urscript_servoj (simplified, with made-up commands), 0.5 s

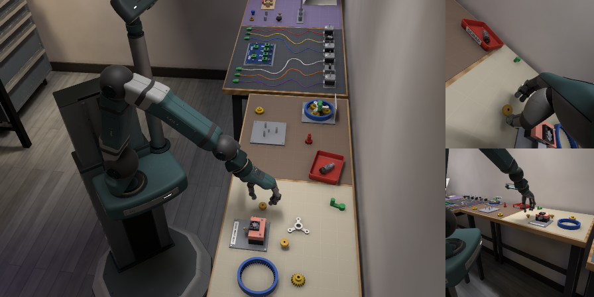R joints -43 5 122 17 0, 408 341 57, 0 0 -100, 73 68 0, 41, tips 15 19 124, 24 75 126, 6 75 125. Torso joints 490. Base. Camera 1146 -165 1117, -65 33 -68, 50 87 -5
servoj([-0.7442, 0.0845, 2.1232, 0.2894, -0.0029])
rq_move(146)
set_thumb([0.015, 0.019, 0.124])
set_index([0.024, 0.075, 0.126])
set_middle([0.006, 0.075, 0.125])
set_torso([0.490])
set_base([0.000, 0.000, 0.0000])

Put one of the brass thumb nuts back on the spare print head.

servoj([-0.7443, 0.1064, 2.1394, 0.2507, -0.0031])
set_thumb([0.015, 0.018, 0.124])
set_index([0.024, 0.074, 0.125])
set_base([0.000, 0.000, 0.0005])
